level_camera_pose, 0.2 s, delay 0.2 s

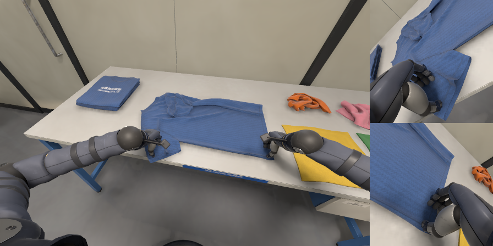R 359 540 373, 0 100 0, 20 0 98, 34, tips 15 23 124, 21 71 125, 4 72 125, -12 72 121, -28 74 110. L -128 540 382, 0 100 0, -20 0 -98, 45, tips 15 -17 125, 21 -76 126, 4 -77 125, -13 -77 122, -28 -79 109. Base. Head 12 45. Camera 1356, 0 71 71, 100 0 0
R590635343500600500520500598034t500500500i500500500m500500500r500500500l500500500 L468635345500600500480500402045t500500500i500500500m500500500r500500500l500500500 B500500500 E500500

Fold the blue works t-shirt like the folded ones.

R590635344500600500520500598005t502524493i499487497m500494498r500494500l501493500 L468635346500600500480500402002t503466491i499519496m500510498r500508500l500508500
